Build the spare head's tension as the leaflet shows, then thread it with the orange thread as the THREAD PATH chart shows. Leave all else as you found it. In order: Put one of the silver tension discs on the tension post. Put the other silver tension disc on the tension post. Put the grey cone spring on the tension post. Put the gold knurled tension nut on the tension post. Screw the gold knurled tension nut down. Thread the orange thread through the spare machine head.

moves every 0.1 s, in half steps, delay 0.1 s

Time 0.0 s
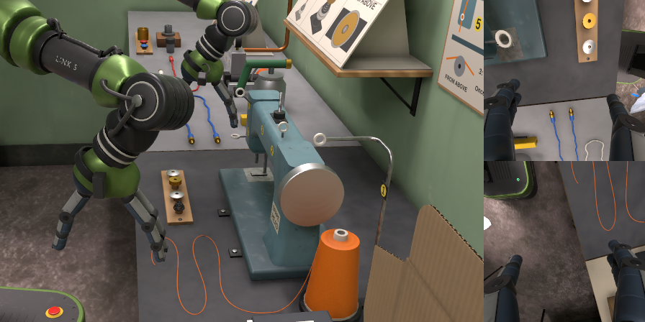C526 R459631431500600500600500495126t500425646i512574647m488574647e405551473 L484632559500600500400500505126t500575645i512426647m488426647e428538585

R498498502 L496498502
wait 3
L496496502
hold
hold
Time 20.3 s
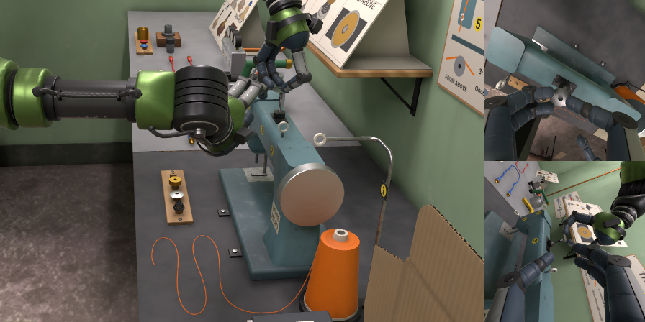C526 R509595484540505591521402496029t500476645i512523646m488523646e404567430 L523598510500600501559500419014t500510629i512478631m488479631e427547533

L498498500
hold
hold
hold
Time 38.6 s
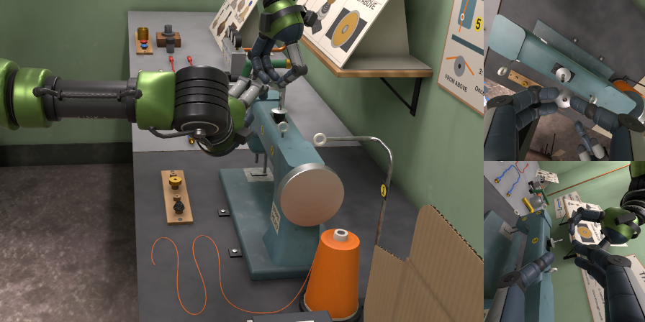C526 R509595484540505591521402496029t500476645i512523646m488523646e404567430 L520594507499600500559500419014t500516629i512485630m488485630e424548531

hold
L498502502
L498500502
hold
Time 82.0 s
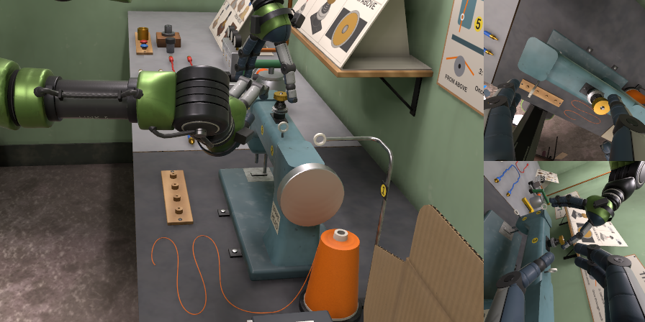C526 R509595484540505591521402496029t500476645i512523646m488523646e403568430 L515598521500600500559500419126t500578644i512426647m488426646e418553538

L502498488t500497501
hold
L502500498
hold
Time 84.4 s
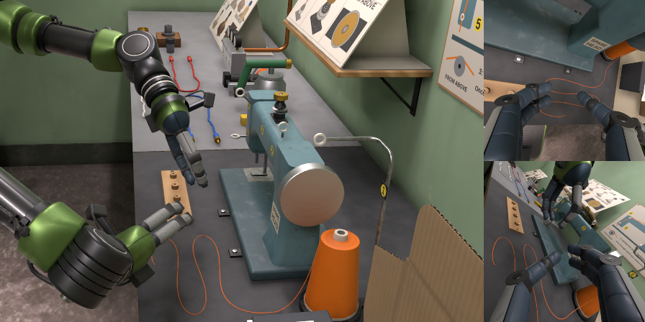C526 R478634445553503585553421470010t500486646i512513647m488513647e395569424 L484633479546586478521465409030t500524646i512477647m488477647e376569535

R429574467510508519500 L435596434492516469500t500498500i500501500m500502500
R437564478510506517500 L443582445493514475500t500495498i500504499m500505499
R450548486508504513500 L456562457495510478500t500498500i500502500m500502500
R467530494505502509500 L472538473496506486500t500495499i500504499m500504499
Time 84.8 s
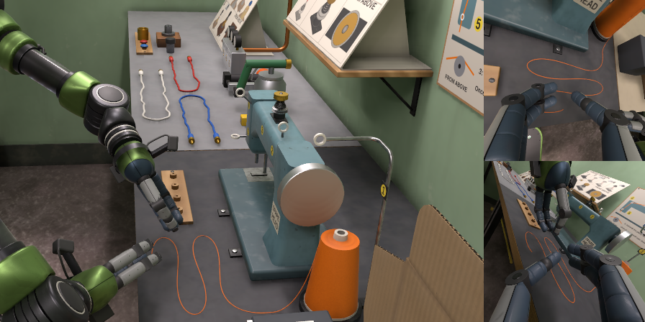C526 R468645440556503583560429462010t500486646i512513647m488513647e398568420 L475647469557577471508460409017t500517645i512483646m488483646e374569534

R479518497 L484522484497504492500t500493498i500505499m500505499
R490508499 L491510493t500500501i500499500m500501500
R492504501498500502500 L494502497500502498500t500499500i500501500m500502500
L496500499500502498500t500501501i500501501m500501501
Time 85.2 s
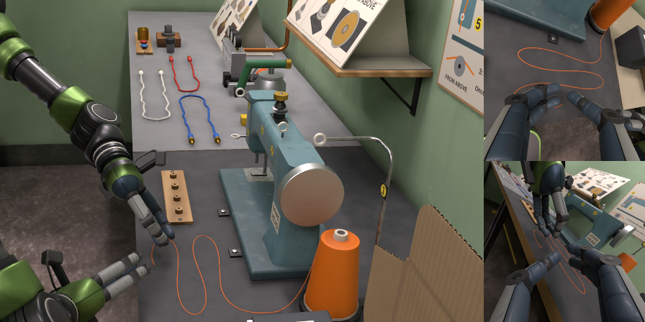C526 R465648440556504583561431461010t500486646i512513647m488513647e399568419 L473650467559575469505459409012t500514645i512485646m488486646e375569533

Lt500498499i500501500m500501500
R498498500500500500500 Lt500500501i500502500
Li500501500
hold
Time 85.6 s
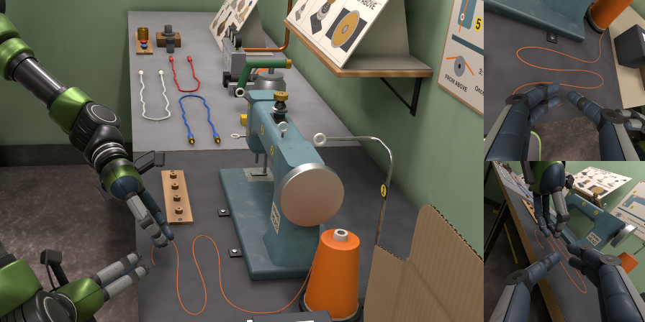C526 R465648439556504583561431462010t500486646i512513647m488513647e398568419 L473651466559574469504458409010t500514646i512487646m488487646e375569533

hold
hold
L498510500
L498522498500502500500
L496530497
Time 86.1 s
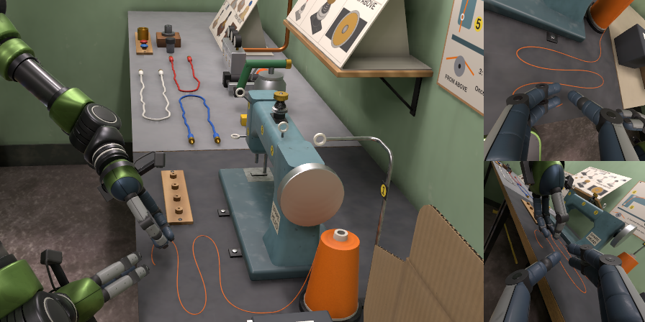C526 R465648439556504583561431462010t500486646i512513647m488513647e399568419 L473653466559574468504458409010t500514646i512487646m488487646e376569533

L492530497
L480522500500502500500
L470510506
L463502511
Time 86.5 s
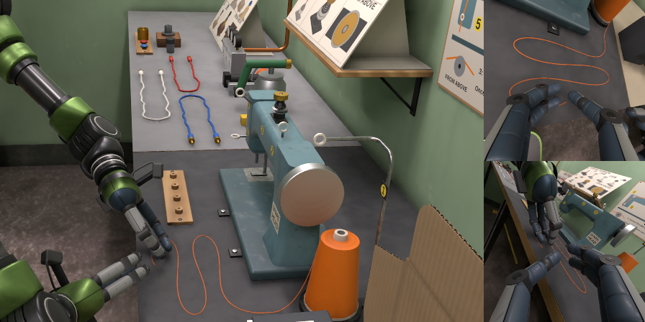C526 R465648439556504583562431462010t500486646i512513647m488513647e399568419 L471656466559574468503458409009t500514646i512487646m488489645e378568532

L462502515m500498501
L468500520m500497502
L477500527
L484500534m500496502
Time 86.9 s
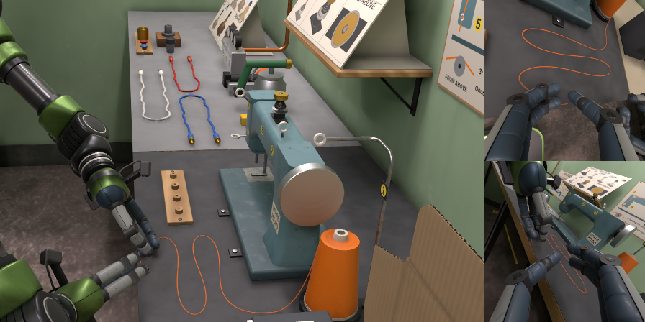C526 R465648439556504583561431462010t500486646i512513647m488513647e399568419 L465656468558574468503458409009t500514646i512487646m488490646e372569535

L489502538m500495502
L489502540
L489502540m500494502
L489500540
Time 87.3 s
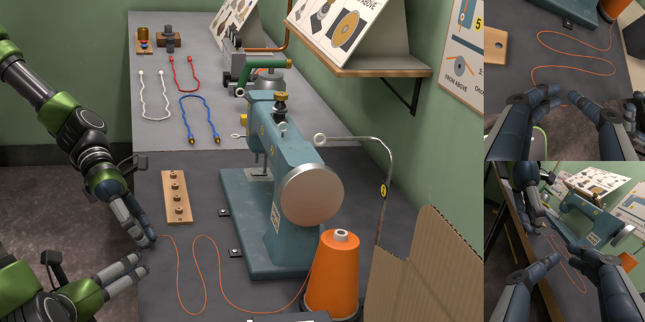C526 R465648439556504583561431462010t500486646i512513647m488513647e399568419 L464656474558574468502458409009t500514646i512487646m488490646e369569537

L489502542m500493502
L489500542m500492502
L489500538
L489488526
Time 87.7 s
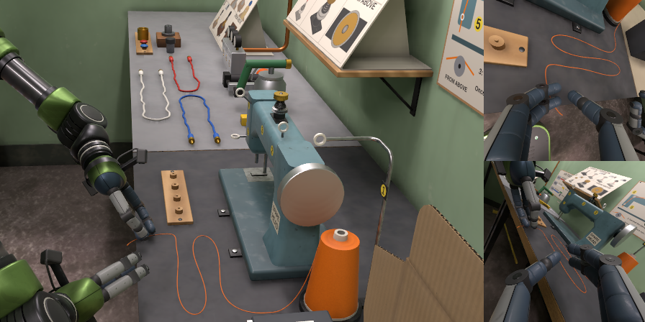C526 R465648439556504583561431462010t500486646i512513647m488513647e399568419 L463656481558574467502458409009t500514646i512487646m488488646e365569539

L488480514498498500500m500492503
L479482509488494503500
L465494508479490507500m500502499
L455506512471486510500m500505498
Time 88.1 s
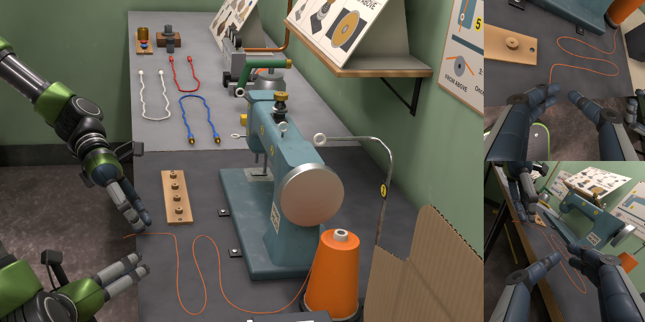C526 R465648440556504583561431462010t500486646i512513647m488513647e399568419 L458654483558573464507452413012t500514646i512487646m488483648e360569540

L451514514469486512500
L454518516469486512500m500503499
L454518516469486512500
L459516513473486511500
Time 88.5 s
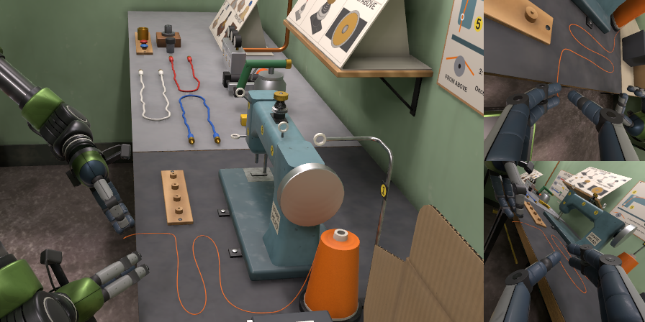C526 R465648440556504583561431462010t500486646i512513647m488513647e399568419 L451656485556571457517439423010t500514646i512487646m488486647e357569541

L469510510479490509500
L479506507486494504500
L486504504492496503500
hold
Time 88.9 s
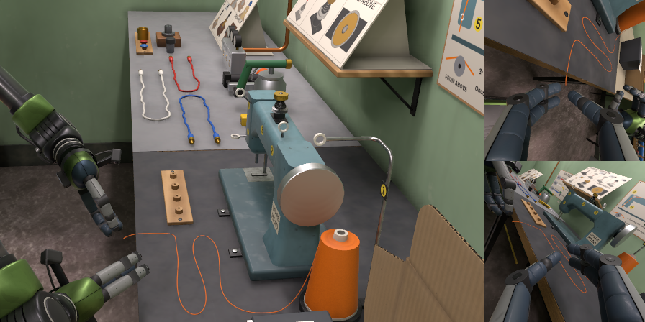C526 R465648440556504583561431462010t500486646i512513647m488513647e399568419 L447658486555568452523432430010t500514646i512487646m488487646e355569541

L496500500498498500500
hold
hold
hold
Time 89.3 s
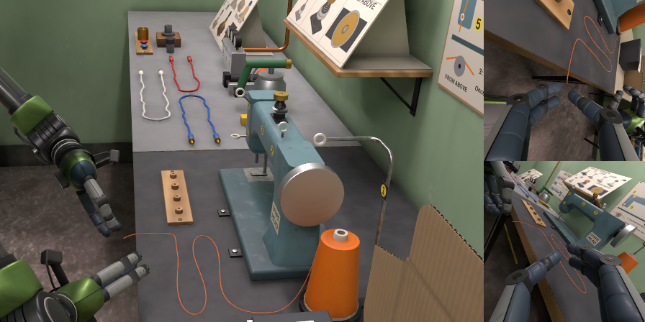C526 R465648440556504583561431462010t500486646i512513647m488513647e399568419 L447658486556568452524432431010t500514646i512487646m488487646e355569541

L506502499487496506500
L514506498475490513500
L522508497466484518500
L524508497466484518500
L521510493473486513500
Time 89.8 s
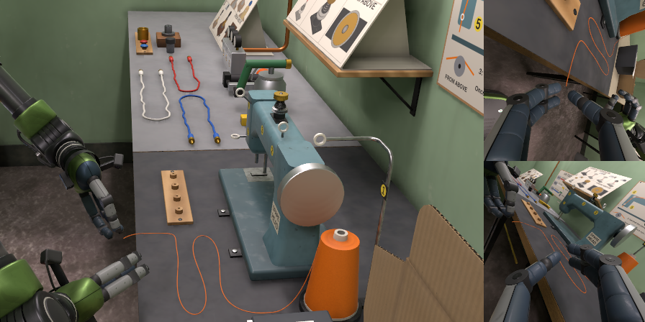C526 R465648440556504583561431462010t500486646i512513647m488513647e399568419 L449659486554565446533425443010t500514646i512487646m488487646e362569539

L519512492481490508500
L513512490
L509508491496498502500
L505506493
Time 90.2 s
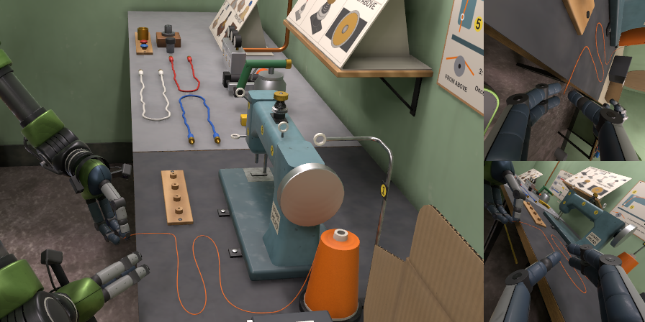C526 R465648440556504583561431462010t500486646i512513647m488513647e399568419 L453661484554561442540421453010t500514646i512487646m488487646e370569537

hold
hold
hold
hold
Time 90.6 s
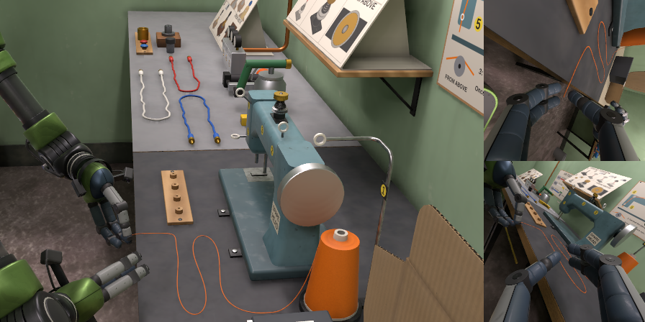C526 R465648440556504583561431462010t500486646i512513647m488513647e399568419 L453662483553562442540421453010t500514646i512487646m488487646e371569537

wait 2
Lt500494499i500504500m500505500
hold
Lt500494500i500504500m500505500
Lt500495500i500504500m500505500
Li500504500m500505500
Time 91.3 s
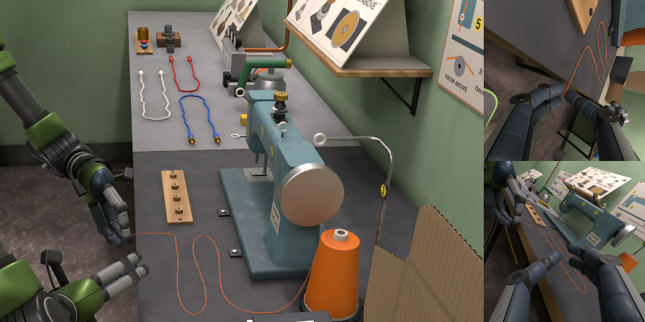C526 R465648440556504583561431462010t500486646i512513647m488513647e399568419 L453662483553562442540421453000t500507646i512491646m488492647e371569537

Lt500498500i500505500
Lt500498499i500501499m500502499
Lt500497499i500501499
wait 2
R502490504508504501500 L500474498m500502500
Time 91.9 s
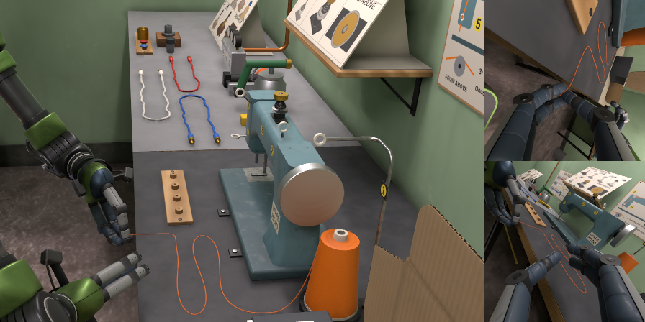C526 R465648440556504583561431462010t500486646i512513647m488513647e399568419 L453662483553562442540421453000t500504645i512493646m488494646e371569537

R507480507516506502500 L501450496502504500500
R511470507521508503500 L509432489512510502500
R511468509523508503500 L516430482523518505500
R511468509523508503500 L525432477531524508500
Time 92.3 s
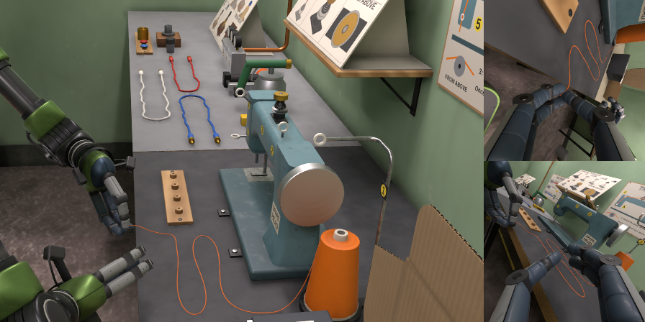C526 R467644440560497580561437452010t500486646i512513647m488513647e400568419 L455653481549566443539425446000t500504645i512493646m488495647e361569540

R511468509525508503500 L531436474533526510500
R511468507525508503500 L533440474535528510500
R513468506525508503500 L533442474535528510500
R511468507523508503500 L531444474535528510500
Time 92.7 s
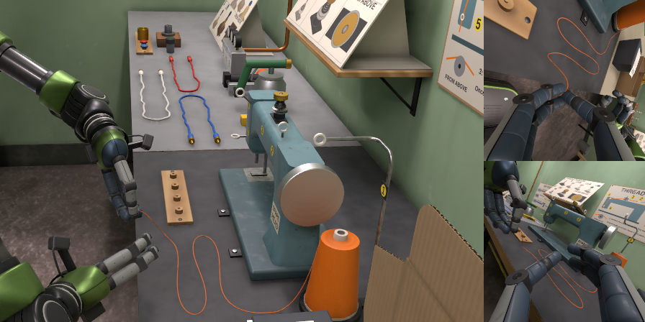C526 R469638442564487576560446441010t500486646i512513647m488513647e401567418 L460642477536579451532440426000t500504645i512493646m488495647e361569540

R511468509523508505500 L529446474536526512500
R509468509523508503500 L529444474536526512500
R511468509525508503500 L529446472536528512500
R511468509525508503500 L531446472536528512500
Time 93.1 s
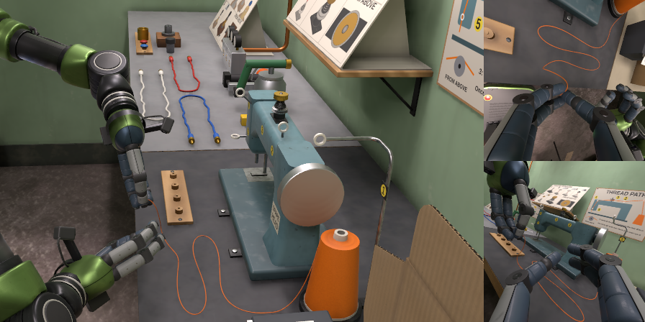C526 R471633443567479571558456431010t500486646i512513647m488513647e401567419 L465633472524590464522459411000t500504645i512493646m488495647e369569537

R511468507525510503500 L531446472536528512500
R509468509523508503500 L529444472535526510500
R509468509523508503500 L529444472535528510500
R509468509523508503500 L529444472535528510500
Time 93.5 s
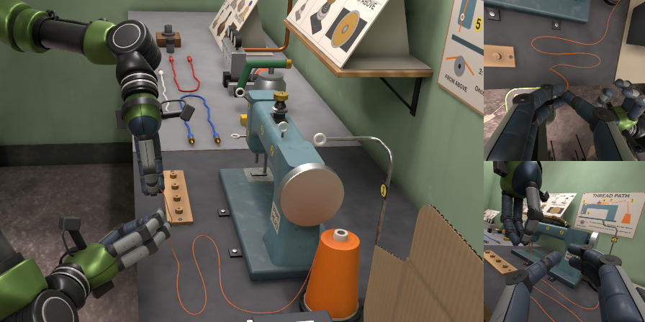C526 R474627444571471564555468423010t500486646i512513647m488513647e400568420 L470625468513597481509480402000t500504645i512493646m488495647e383568531

R509468509525510503500 L529444472536528512500
R509468509525508505500 L529444472536528512500
R511468509525508503500 L529444470536528512500
R511466511523508503500 L529444470535528510500
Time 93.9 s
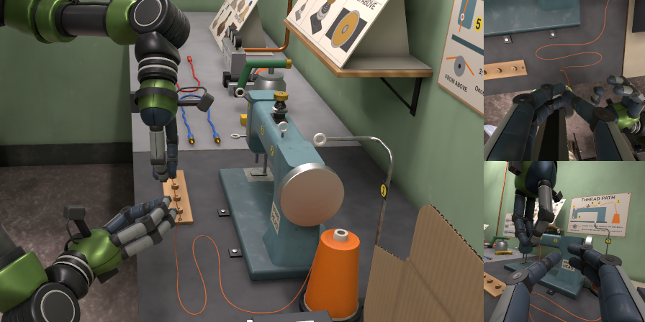C526 R476622445575464555552481417010t500486646i512513647m488513647e398568422 L476615463505600501492501400000t500504645i512493646m488495647e398562521

R511466511523510503500 L529446470535528510500
R509466511523508503500 L527444470535528510500
R509468509525508503500 L527444470536528512500
R509468509525508503500 L527444470536528512500
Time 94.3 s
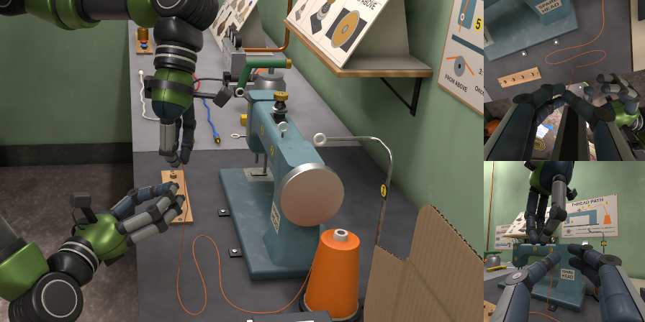C526 R479616446579459546548494412010t500486646i512513647m488513647e395569425 L481606458501598522475521405000t500504645i512493646m488495647e411552509

R509468509523508503500 L527448472533526510500
R507472509519508504500 L523454475529522508500
R505478507514506502500 L516464482523518505500
R501486506510504501500 L509474489515512504500
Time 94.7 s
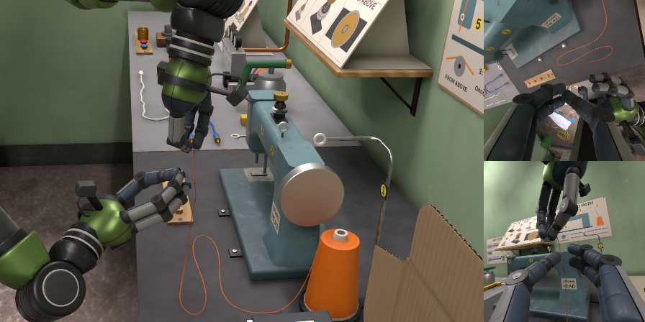C526 R481612447582456537544506410010t500486646i512513647m488513647e392569427 L485598454500592539461536415000t500504645i512493646m488495647e422539498

R500490504506502499500 L503484496508508503500
hold
R500496502
hold
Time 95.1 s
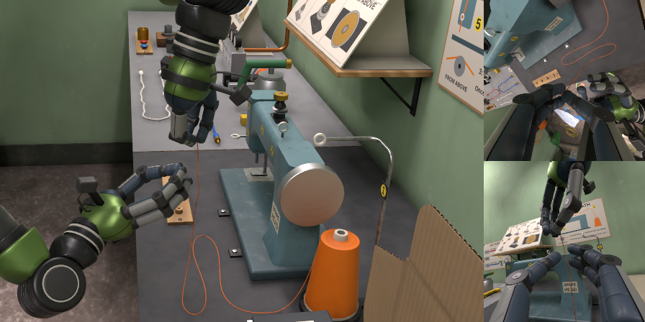C526 R481611448582455535543508410010t500486646i512513647m488513647e391569428 L486597453500590543457539418000t500504645i512493646m488495647e424535495

R498496502500500500500
hold
R496498502
hold
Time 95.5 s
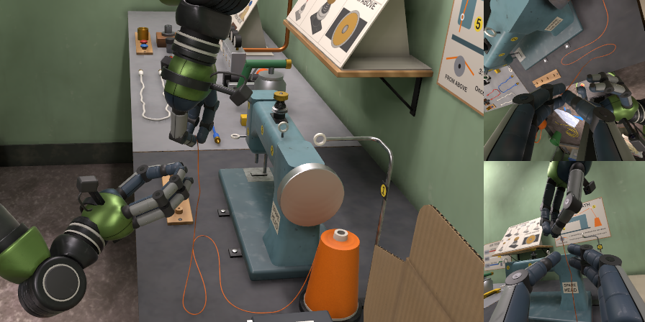C526 R481610448582455535543508410010t500486646i512513647m488513647e391569428 L486597453500590543457539418000t500504645i512493646m488495647e424535495

hold
hold
hold
hold
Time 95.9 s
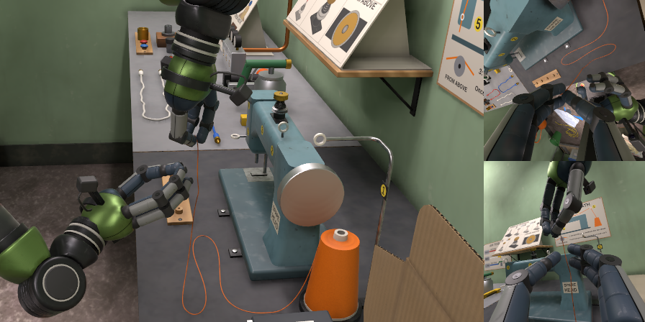C526 R481611448582455535543508410010t500486646i512513647m488513647e391569428 L486597453500590543457538418000t500504645i512493646m488495647e424535495

L496498502
hold
hold
hold
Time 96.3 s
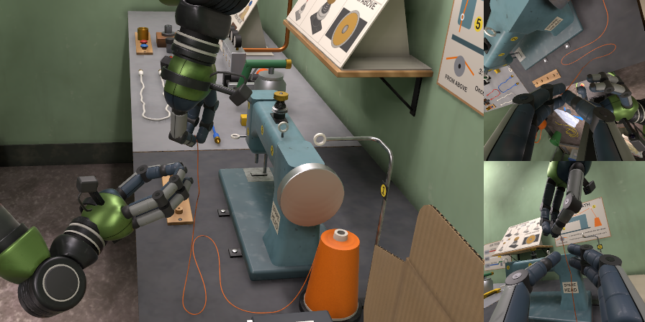C526 R481611448582455535543508410010t500486646i512513647m488513647e391569428 L486597453500591543457538418000t500504645i512493646m488495647e424535495

hold
R509488505
R519478510
R526476513
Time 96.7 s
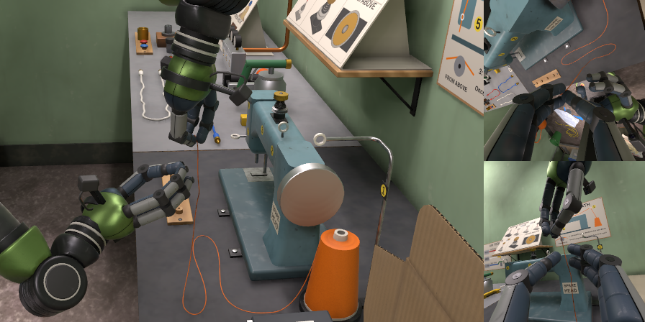C526 R483609448582455535543508410010t500486646i512513647m488513647e391569428 L486597453500590543457538418000t500504645i512493646m488495647e424535495

R528482515
R524490513
R520496512
hold
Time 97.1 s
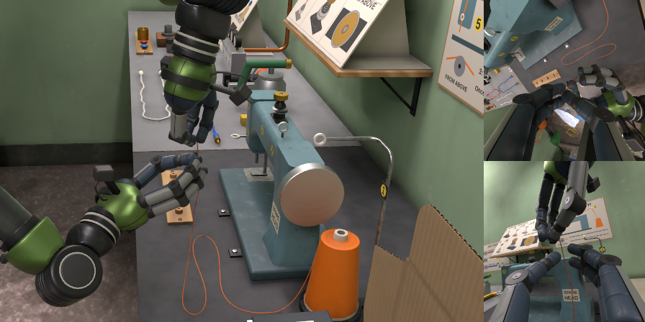C526 R488607451582455535543508410010t500486646i512513647m488513647e393569428 L486597453500591543457538418000t500504645i512493646m488495647e424535495

R505498505
hold
hold
hold
hold
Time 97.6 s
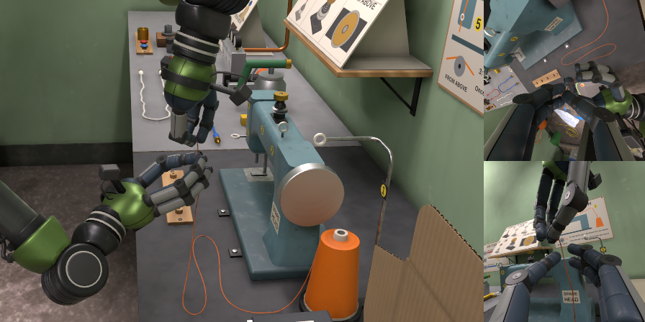C526 R488607451582455535543508410010t500486646i512513647m488513647e394569428 L486597453500591543457538418000t500504645i512493646m488495647e424535495

hold
hold
hold
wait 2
R498498502t500505500i500495500m500495500
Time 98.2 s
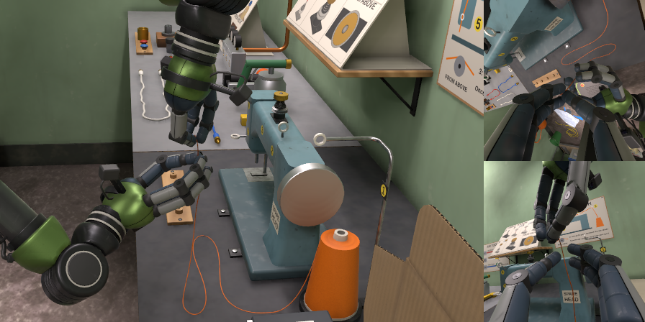C526 R488607451582455535543508410010t500486646i512513647m488513647e394569428 L486597453500591543457538418000t500504645i512493646m488495647e424535495

L496500502
Rt500505500i500495500m500495500
Rt500505500i500494500m500494500
Rt500502499i500498499m500498499
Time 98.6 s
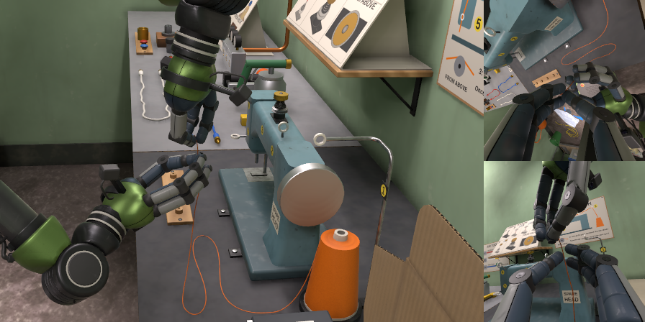C526 R488607451582455535543508410000t500491646i512508647m488508647e394569428 L486597453500590543457538418000t500504645i512493646m488495647e424535495

Rt500503499i500498499m500498499 L498498502
Ri500498499m500498499
hold
hold
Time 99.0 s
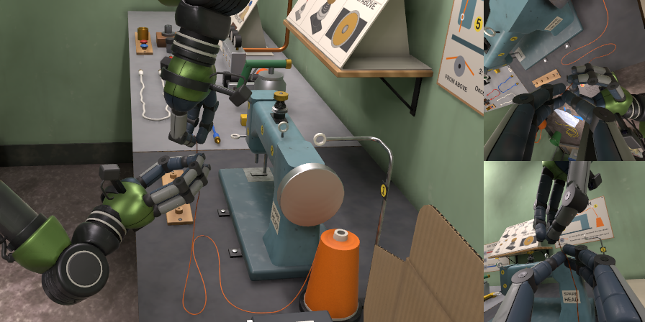C526 R488607451582455535543508410000t500494645i512506646m488506646e394569428 L486597453500590543457538418000t500504645i512493646m488495647e424535495

hold
hold
hold
hold
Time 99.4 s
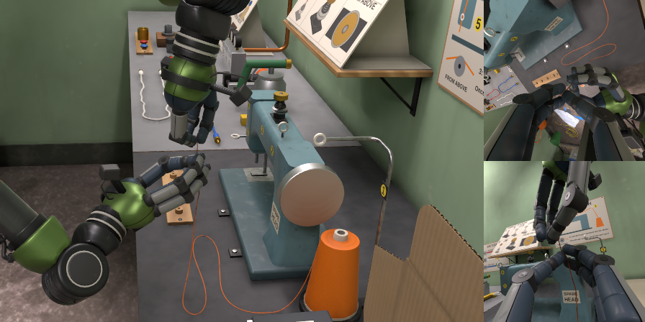C526 R488607451582455535543508410000t500494645i512505646m488505646e394569428 L486597453500591543457538418000t500504645i512493646m488495647e424535495

hold
hold
hold
Lt500499499m500501499
Lt500503500i500498500m500497499
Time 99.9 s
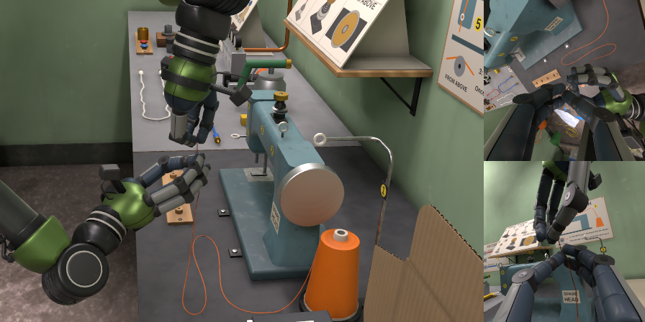C526 R488607451582455535543508410000t500494645i512505646m488505646e394569428 L486597453500591543457538418000t500505645i512493646m488495647e424535495

Lt500508500i500495500m500494499
Lt500509500i500494500m500493500
Li500495501
hold
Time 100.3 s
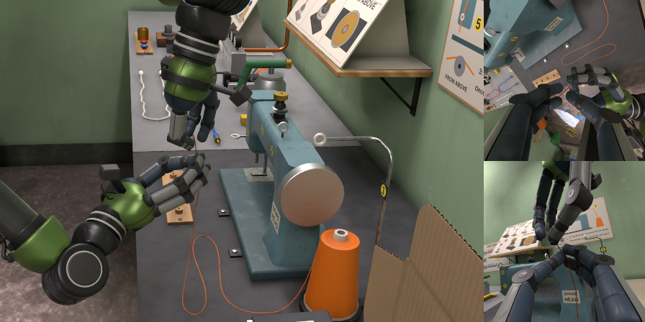C526 R488607451582455535543508410000t500494645i512505646m488505646e394569428 L486597453500591543457538418008t500513645i512488646m488489646e424535495

hold
hold
R506496501 L496492502
R522492495496500499500 L494480501
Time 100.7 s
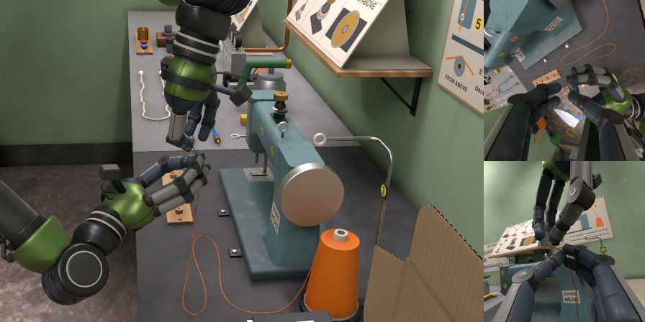C526 R489607451582455535543508410000t500494645i512505646m488505646e394569428 L486597453500591543457538418010t500514645i512487647m488487646e424535495

R535486492492502499500 L498472502500504496500
R545484488490502499500 L506470503497510490500
R547484488490502499500 L519476506494518485500
R545484486490502499500 L527486509492522481500
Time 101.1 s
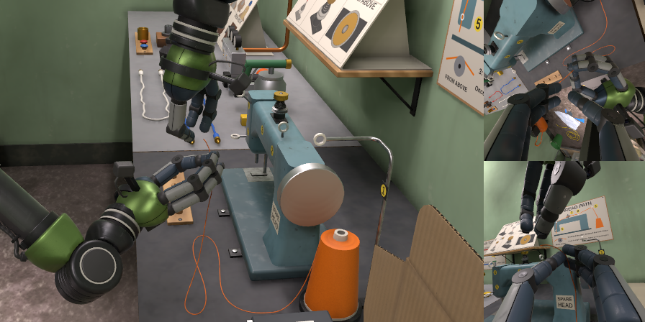C526 R496605449582456537542503409000t500494645i512505646m488505646e398568426 L488592453506591541455539420010t500514645i512487647m488487646e422537496

R545482486490502499500 L535494510489526479500
R545482486490502499500 L540498511489528477500
R545482488490500499500 L540500513489528475500
R545484488490500499500 L540500513489528475500
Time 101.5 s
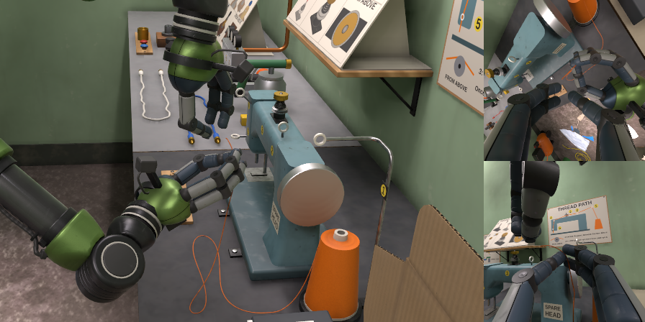C526 R504602447582458539542498409000t500494645i512505646m488505646e403568425 L495592455524591533448541425010t500514645i512487647m488487646e420541500

R545484488490500499500 L540502511489528475500
R545484488490502499500 L540500511489528475500
R545482488490502499500 L540502511489528475500
R545482488490502499500 L540502511489528475500
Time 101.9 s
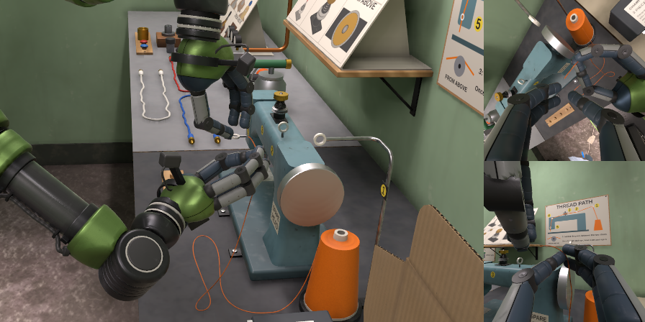C526 R512600444582460541541492409000t500494645i512505646m488505646e409566423 L503592456542588521442544431010t500514645i512487647m488487646e418546504

R545482486490502499500 L540502513489528475500
R545484486490502499500 L540502511489528475500
R545484488490500499500 L540502513489528477500
R545484488490500499500 L540502511489528477500
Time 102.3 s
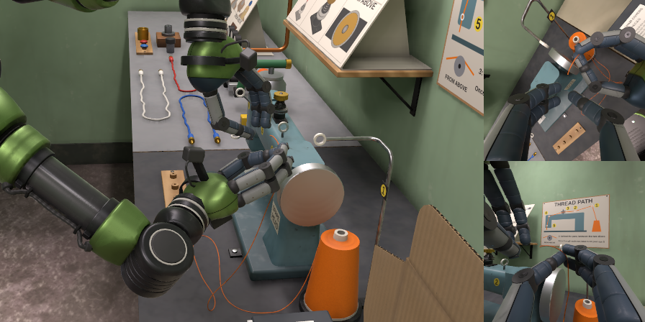C526 R521597442582462543540486410000t500494645i512505646m488505646e415564421 L512593458558581505437549440010t500514645i512487647m488487646e416549508

R545482488488500500500 L542502511489528475500
R545482488488502500500 L542502511489528475500
R545482488488502500500 L541502509489528475500
R545484488488502500500 L541502509489528475500
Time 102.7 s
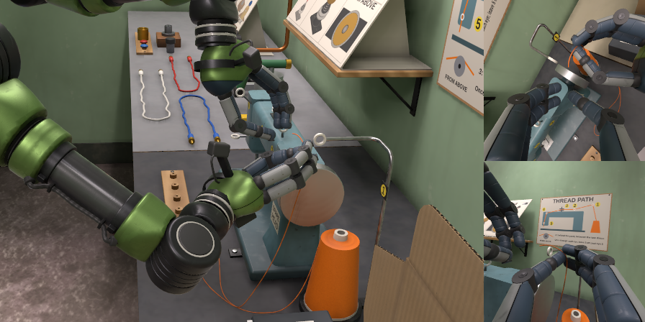C526 R529595440582464544540480410000t500494645i512505646m488505646e422561419 L519593459567574491435553446010t500514645i512487647m488487646e416551513

R539490491482502498500 L541504509489528475500
R530500494471504498500 L541504509489528475500
R518506498465504496500 L537504507491524479500
R506510499465504496500 L531502508492520483500
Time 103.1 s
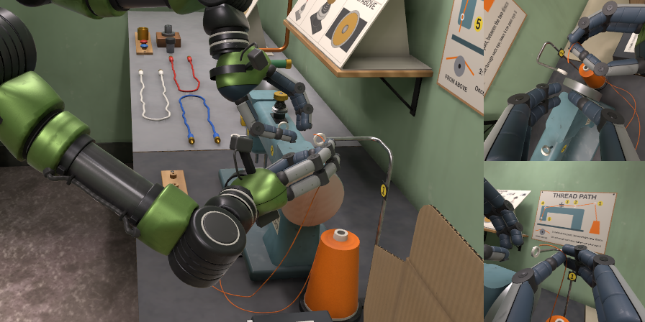C526 R535595438583470548538467414000t500494645i512505646m488505646e425559417 L526594459574562476435559453010t500514645i512487647m488487646e417551516

R500508502473502497500 L521500505494516487500
R496504502484502498500 L513500504
R496502502 L506498501497506494500
hold
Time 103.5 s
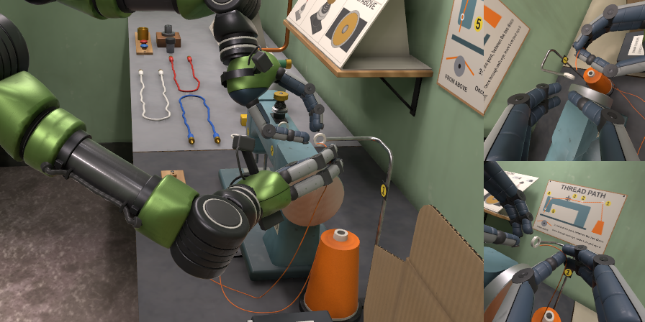C526 R535597439583475550536456418000t500494645i512505646m488505646e423560418 L530594460576557469435562456010t500514645i512487647m488487646e418550517

R498498502498500500500
R498498502
hold
hold
